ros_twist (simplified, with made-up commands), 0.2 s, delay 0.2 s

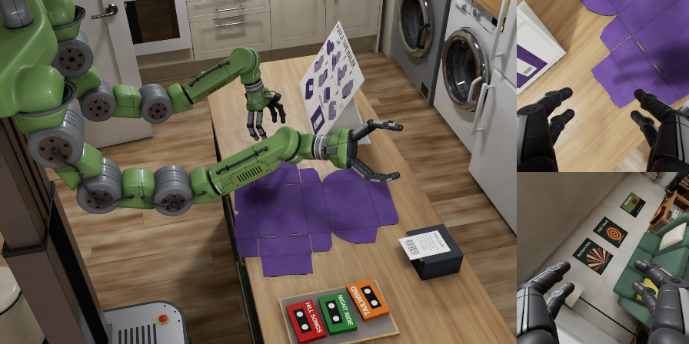R 804 -306 1303, 83 -54 17, -19 -55 -81, 92, tips 18 -55 146, 18 53 147, -18 53 147, -18 -53 147. L 627 268 988, 23 -16 -96, -72 -69 -6, 89, tips 18 53 147, 18 -52 147, -18 -52 147, -18 52 147. Base. Camera 366 -1218 2112, 11 75 -66, 98 -19 -5

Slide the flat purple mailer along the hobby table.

right_twist: {linear: {x: 0.030, y: 0.178, z: -0.025}, angular: {x: -1.36, y: 0.33, z: 0.56}}
right_gripper: {position: 0.081}
right_thumb: {thumb_x: 0.000, thumb_y: 0.022, thumb_z: 0.001}
right_index: {index_x: 0.000, index_y: -0.009, index_z: -0.003}
right_middle: {middle_x: 0.000, middle_y: -0.009, middle_z: -0.003}
right_ring: {ring_x: 0.000, ring_y: 0.009, ring_z: -0.003}
left_twist: {linear: {x: 0.067, y: -0.045, z: -0.008}, angular: {x: 0.04, y: -0.25, z: -0.49}}
left_gripper: {position: 0.080}
left_thumb: {thumb_x: 0.000, thumb_y: -0.001, thumb_z: -0.002}
left_index: {index_x: 0.000, index_y: -0.010, index_z: -0.002}
left_middle: {middle_x: 0.000, middle_y: -0.010, middle_z: -0.002}
left_ring: {ring_x: 0.000, ring_y: 0.010, ring_z: -0.002}
cmd_vel: {linear: {x: 0.000, y: 0.000}, angular: {z: 0.00}}
